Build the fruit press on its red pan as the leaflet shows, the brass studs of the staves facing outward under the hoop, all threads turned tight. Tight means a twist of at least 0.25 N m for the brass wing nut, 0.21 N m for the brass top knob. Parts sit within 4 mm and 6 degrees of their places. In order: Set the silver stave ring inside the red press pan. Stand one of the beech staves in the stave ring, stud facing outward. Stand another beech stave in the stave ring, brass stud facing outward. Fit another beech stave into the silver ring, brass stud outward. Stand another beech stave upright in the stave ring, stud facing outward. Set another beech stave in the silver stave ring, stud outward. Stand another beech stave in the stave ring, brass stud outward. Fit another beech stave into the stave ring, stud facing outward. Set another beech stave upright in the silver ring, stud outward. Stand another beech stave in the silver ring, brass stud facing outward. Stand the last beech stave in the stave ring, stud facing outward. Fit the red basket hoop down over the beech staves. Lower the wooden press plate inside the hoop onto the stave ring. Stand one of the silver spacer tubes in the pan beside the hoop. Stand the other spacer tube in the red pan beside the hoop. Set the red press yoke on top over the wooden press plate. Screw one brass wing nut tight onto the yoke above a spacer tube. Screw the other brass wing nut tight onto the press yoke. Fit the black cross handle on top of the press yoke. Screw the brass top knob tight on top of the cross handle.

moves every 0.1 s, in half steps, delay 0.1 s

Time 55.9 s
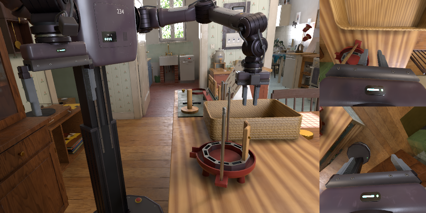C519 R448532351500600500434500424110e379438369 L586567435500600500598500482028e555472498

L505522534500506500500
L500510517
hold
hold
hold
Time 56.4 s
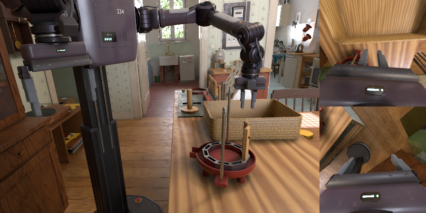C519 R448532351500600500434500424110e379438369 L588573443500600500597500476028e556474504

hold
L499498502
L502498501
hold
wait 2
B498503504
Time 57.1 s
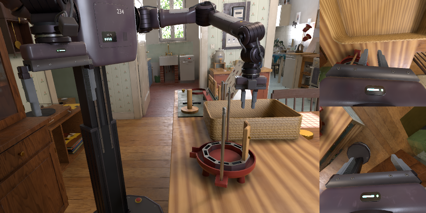C519 R448532351500600500434500424110e379438369 L588573443500600500597500476028e556474504

B493512518
B486525536
B479535551
B476540558
L501500515 B475541559
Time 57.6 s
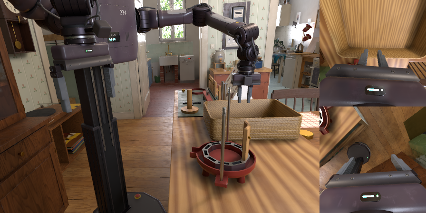C519 R462533362500600501442501418110e392438376 L593573468500600501599500486028e555474527

B478537553
B483528541
L491494482503502499500 B491515523
hold
hold
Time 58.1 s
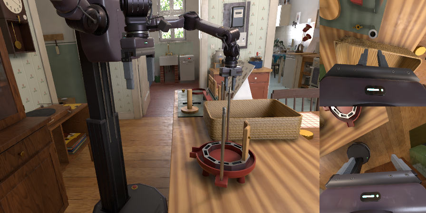C519 R485531394500600499458499409110e414438390 L595573521500600499600500503028e548474567

hold
hold
hold
hold
hold
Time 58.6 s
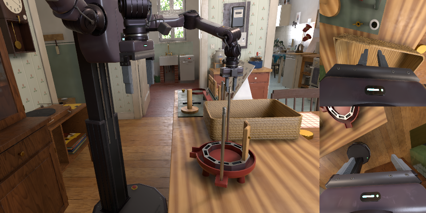C519 R485533390500600500457500410110e413438390 L595573517500600500600500502028e548474567

hold
hold
hold
L497486509
L495472526
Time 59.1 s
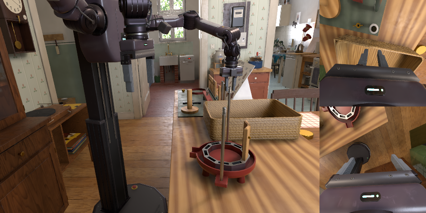C519 R485532391500600500457500410110e414438390 L595573517500600500600500502028e548474567

L494454547
L492444565
L495444585500502500500
L497454603500504500500
L502468613500506500500
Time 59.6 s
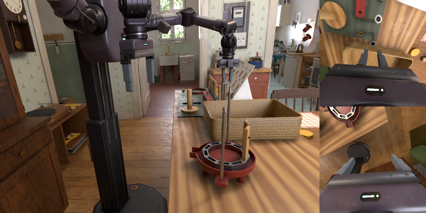C519 R485532391500600500457500410110e413438390 L595561532500600500600500502028e544468581

L507484619500508500500e469490557
L508500620500508500500
L512510617500508500500
L509520618502506501500
L507526617502504501500
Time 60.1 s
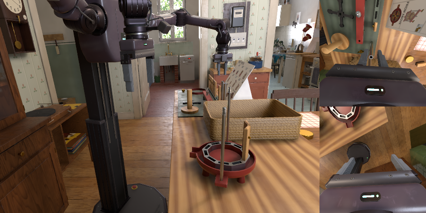C519 R485532391500600500457500410110e414438390 L597558564500600499600500495028e535467598

L506530615
L507532613500502500500
L507532611
L506532608501502498500
L505530593
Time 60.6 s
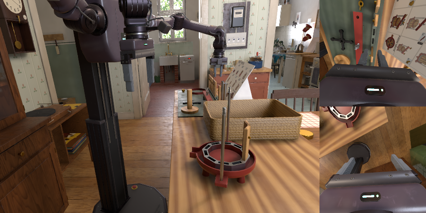C519 R485532391500600500457500410110e414438390 L600567596499600499600501492028e531472604

L504526573
L501524545e514526484
L499522521
L496512505
L496502499
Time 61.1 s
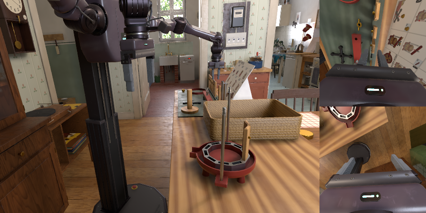C519 R485532391500600500457500410110e414438390 L602575614500600500600500491028e533478601

hold
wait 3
L496496499
hold
hold
L494496498500502500500
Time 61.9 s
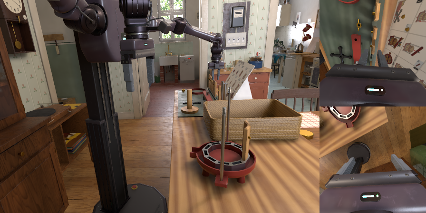C519 R485532391500600500457500410110e414438390 L602576614500600500600500491028e533478601

hold
L496498499
L498508499
L498522499
L498534499
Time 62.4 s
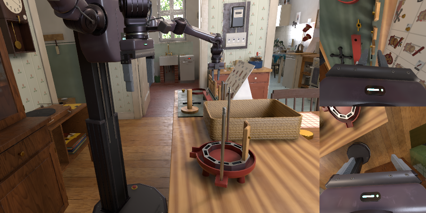C519 R485532391500600500457500410110e414438390 L602578614500600500600500491028e534479600

L501536498
L498528499
hold
hold
hold
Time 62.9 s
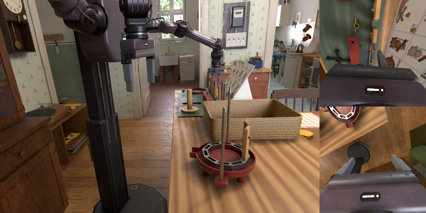C519 R485532391500600500457500410110e414438390 L602584614500600500600500490028e535483598

hold
L496498499500500500472
hold
hold
hold
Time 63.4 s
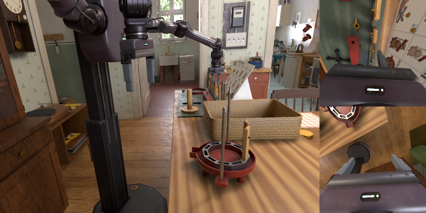C519 R485532391500600500457500410110e414438390 L602584614500600500600500490028e535483598

hold
hold
hold
hold
L496488499
L497470497
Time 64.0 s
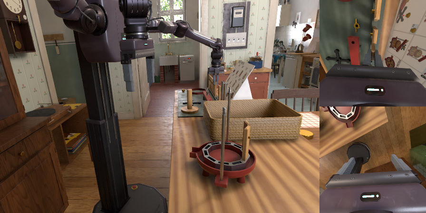C519 R485532391500600500457500410110e414438390 L602584614500600500600500490009e535483598

L494460487501502498500
L485458471500506500500
L474454446500514500500
L466450418500526500500
L460450399500534500500
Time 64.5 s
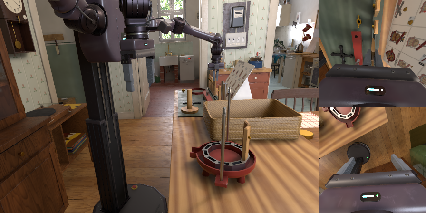C519 R485532391500600500457500410110e414438390 L600575608500600500599500485009e530476605

L457452389500538500500
L454454384499542502500
L453460381499548502500e504482495
L455470382499560502500
L460484386499574502500
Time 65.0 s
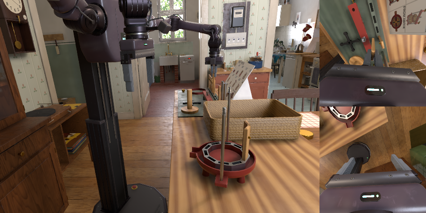C519 R485532391500600500457500410110e414438390 L588562577500600500586500449009e525472610

L468496398500584500500
L478502414498588499500
L486498421497590501500e535486455
L492488421499590502500e537478449
L502474416500590500500e538472441
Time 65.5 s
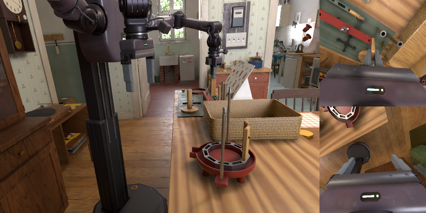C519 R485532391500600500457500410110e414438390 L581561550500600500523500403009e533469602

L511466410498590499500
L526462403498588499500
L545462397500586500500
L558472402501574498500
L563490412499552497500
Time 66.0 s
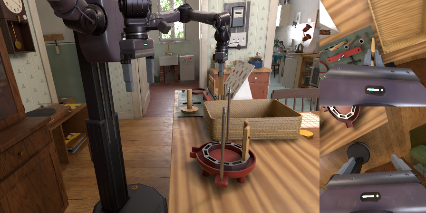C519 R485532391500600500457500410110e414438390 L587552524500600500441500419009e543462580

L555500435498530499500
L540504459500512500500
L522504480
L506502496
hold
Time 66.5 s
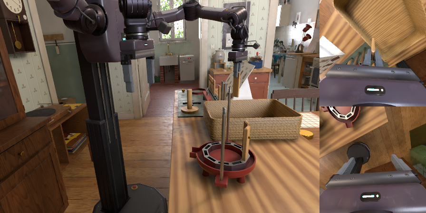C519 R485532391500600500457500410110e413438390 L600552507500600500422500437009e547462557

hold
hold
hold
hold
L498500506
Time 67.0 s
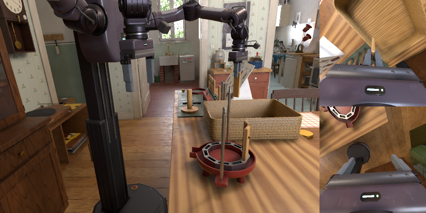C519 R485532391500600500457500410110e414438390 L600552507500600500422500437009e547462557

L500500506
L498500506
hold
hold
hold
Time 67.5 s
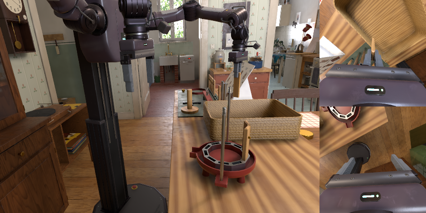C519 R485532391500600500457500410110e413438390 L600552508500600500422500437009e547462557

B502497494
B505491480
B509483464
B512476450
B515471440
